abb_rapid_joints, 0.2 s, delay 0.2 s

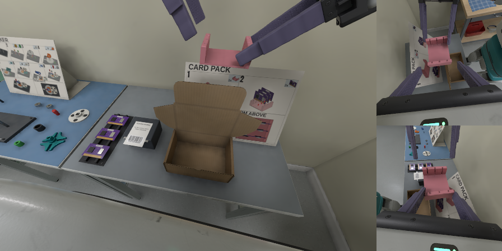R joints 88 38 -46 101 -75 86 -7, 466 -53 377, 20 70 -69, 96 -28 0, 83. L joints 116 31 -75 74 -54 97 -33, 468 70 418, 0 -52 -85, -100 0 0, 108. Torso joints 382. Base. Camera 144 14 485, 62 13 -78, 20 -98 0
T_ROB_R: MoveAbsJ [88.5,38.4,-46.4,100.5,-75.3,86.2,-6.9], vmax, fine, tool0;
T_ROB_R: g_MoveTo 82.9;
T_ROB_L: MoveAbsJ [115.9,31.3,-74.7,73.7,-54.2,97.0,-32.8], vmax, fine, tool0;
T_ROB_L: g_MoveTo 108.0;
Set_torso [381.6];
Set_base [0.0,0.0,0.0];

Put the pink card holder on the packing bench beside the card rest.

T_ROB_R: MoveAbsJ [88.5,38.3,-46.4,100.5,-75.3,86.1,-6.9], vmax, fine, tool0;
T_ROB_R: g_MoveTo 71.8;
T_ROB_L: MoveAbsJ [115.9,31.6,-74.6,73.9,-54.1,97.1,-32.8], vmax, fine, tool0;
Set_base [-0.9,0.0,-0.7];
